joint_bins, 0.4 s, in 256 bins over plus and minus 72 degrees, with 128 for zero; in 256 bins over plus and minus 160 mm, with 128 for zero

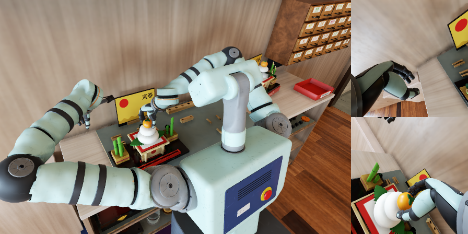R joints 136 34 -94 108 -121 77 -108, 454 92 996, 1 0 -100, 96 29 1, 47, tips 12 9 104, 18 69 106, 4 68 106. L joints 145 98 -115 121 -125 90 -136, 498 331 1054, 0 0 -100, -94 -34 0, 22, tips 13 -22 105, 20 -57 105, 5 -57 105. Torso joints 162. Base. Camera -181 393 1584, 64 -45 -62, -54 -84 5

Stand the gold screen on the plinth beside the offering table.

129 129 129 127 129 128 126 179 128 128 128 128 128 127 128 129 128 129 127 129 127 129 129 128 69 128 128 128 128 128 128 128 128 128 128 128 128 128
